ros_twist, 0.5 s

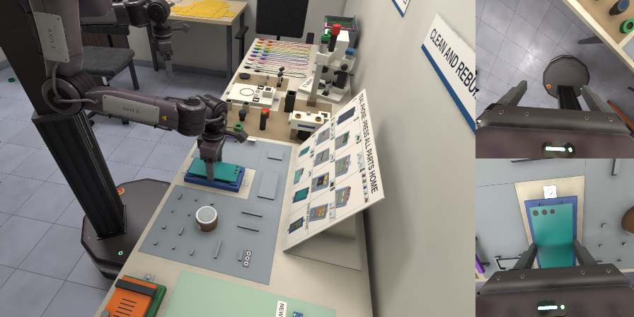R 335 -320 42, 0 0 -100, -53 -85 0, 72. L 268 149 163, 0 0 -100, 0 -100 0, 110. Base. Camera 200 -932 652, 24 70 -68, 95 -30 2

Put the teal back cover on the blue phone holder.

right_twist: {linear: {x: 0.000, y: 0.001, z: -0.007}, angular: {x: 0.00, y: 0.00, z: 0.00}}
right_gripper: {position: 0.069}
left_twist: {linear: {x: 0.000, y: 0.000, z: 0.000}, angular: {x: 0.00, y: 0.00, z: 0.00}}
left_gripper: {position: 0.110}
cmd_vel: {linear: {x: 0.000, y: 0.000}, angular: {z: 0.000}}
